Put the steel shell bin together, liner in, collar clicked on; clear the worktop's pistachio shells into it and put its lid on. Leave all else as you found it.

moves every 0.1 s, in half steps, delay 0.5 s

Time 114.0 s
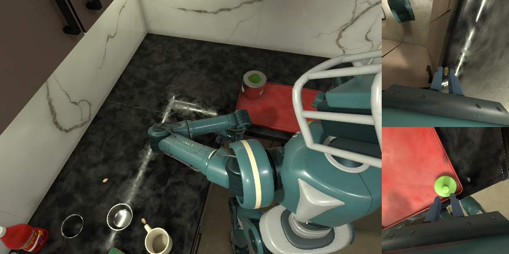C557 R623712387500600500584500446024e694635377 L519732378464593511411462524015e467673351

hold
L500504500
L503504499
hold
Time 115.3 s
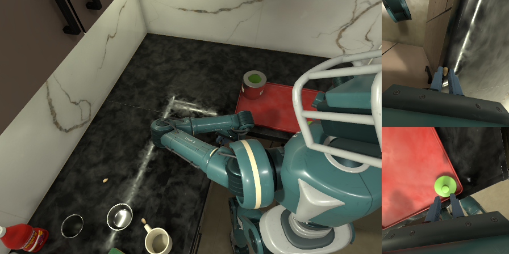C557 R623712387500600500584500446024e694635377 L519732378461591512412459524015e468671355

L497498501499500497509
L497498501497500489500
L497498501493500478500
L495496502490500468500
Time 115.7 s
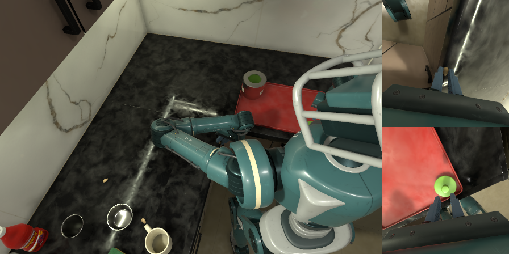C557 R623712387500600500584500446024e694635377 L519732378461591512412459524013e468671354

L489494503488500462500
L477494508489500460500
L473488513490498463500
L484466517493498478500
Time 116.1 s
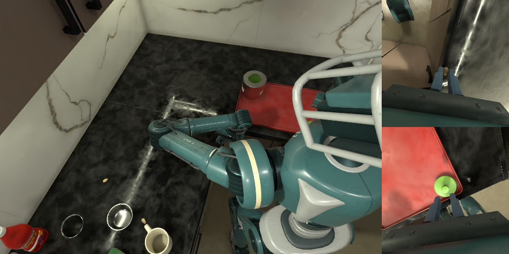C557 R623712387500600499584500446024e694635377 L519732378466594510410465525013e467670353

L499444527498500495500
L512430554
L522428579
L532434594
